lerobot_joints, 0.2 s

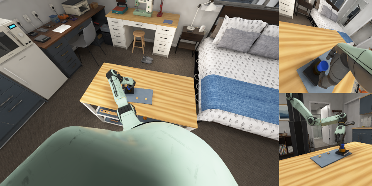R joints -55 35 63 -37 -100 90, 536 446 90, -1 -1 -100, 76 -65 0, 37, tips 20 18 137, 20 95 139, 8 53 89, -14 48 79. Torso joints 695. Camera 102 57 884, 46 28 -85, 53 -85 1
{"j1.pos": -55.5, "j2.pos": 34.9, "j3.pos": 62.7, "j4.pos": -37.2, "j5.pos": -99.6, "j6.pos": 90.3, "grip.pos": 32, "thumb_x.pos": 20.1, "thumb_y.pos": 18.1, "thumb_z.pos": 136.7, "index_x.pos": 20.0, "index_y.pos": 95.3, "index_z.pos": 138.7, "middle_x.pos": 7.8, "middle_y.pos": 52.6, "middle_z.pos": 88.7, "ring_x.pos": -13.5, "ring_y.pos": 48.3, "ring_z.pos": 78.7, "t1.pos": 695.2}

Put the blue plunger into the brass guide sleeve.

{"j1.pos": -55.4, "j2.pos": 35.4, "j3.pos": 66.8, "j4.pos": -37.8, "j5.pos": -103.3, "j6.pos": 87.4, "grip.pos": 35, "thumb_x.pos": 16.1, "thumb_y.pos": 15.2, "thumb_z.pos": 142.7, "index_x.pos": 19.8, "index_y.pos": 98.3, "index_z.pos": 144.0, "middle_x.pos": 7.8, "middle_y.pos": 52.5, "middle_z.pos": 89.1, "ring_x.pos": -13.5, "ring_y.pos": 48.4, "ring_z.pos": 79.7, "t1.pos": 695.3}
